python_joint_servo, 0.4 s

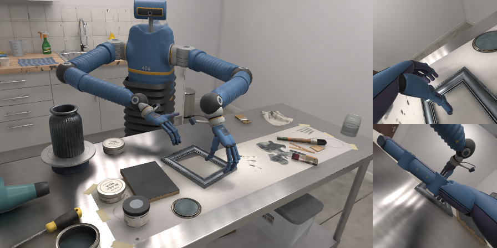R joints 88 9 -95 86 -126 27 -136, 754 334 20, 13 40 -91, 53 75 41, 80, tips 143 16 43, 23 111 142, 6 111 142, -11 112 137. L joints 92 50 -87 67 -123 78 -100, 936 575 55, 6 -12 -99, -53 -85 7, 80, tips 15 6 142, 23 -89 142, 6 -89 142, -10 -90 138. Torso joints 338. Camera 1889 616 647, -90 -16 -42, -20 98 6
right.servo_j([1.541, 0.157, -1.659, 1.493, -2.193, 0.465, -2.381])
right.gripper.move(0.080)
right.move_thumb(0.143, 0.016, 0.043)
right.move_index(0.023, 0.111, 0.142)
right.move_middle(0.006, 0.111, 0.142)
right.move_ring(-0.011, 0.112, 0.137)
left.servo_j([1.600, 0.873, -1.523, 1.169, -2.144, 1.361, -1.738])
left.gripper.move(0.080)
left.move_thumb(0.015, 0.006, 0.142)
left.move_index(0.023, -0.089, 0.142)
left.move_middle(0.006, -0.089, 0.142)
left.move_ring(-0.010, -0.090, 0.138)
torso.move(0.338)

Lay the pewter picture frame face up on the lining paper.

right.servo_j([1.536, 0.153, -1.663, 1.481, -2.192, 0.457, -2.387])
left.servo_j([1.592, 0.861, -1.524, 1.150, -2.146, 1.350, -1.739])
left.move_index(0.023, -0.089, 0.143)
left.move_middle(0.006, -0.089, 0.141)
